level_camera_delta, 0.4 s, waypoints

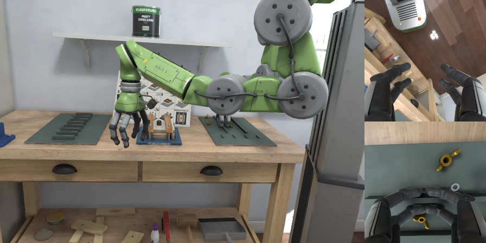R 244 436 1489, 0 100 0, -11 0 99, 9, tips 18 -14 131, 18 11 131, -18 6 129, -18 -6 129. L -144 299 841, 0 100 1, -51 1 -86, 60, tips 18 38 147, 18 -38 147, -18 -38 146, -18 38 146. Base. Camera 1323, 2 27 96, 100 -6 0

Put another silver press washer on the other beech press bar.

R474449492500500500491t500506497i500491495m500494497r500506497 L500500501500500500501t500500500i500500500m500500500r500500500 B500500500
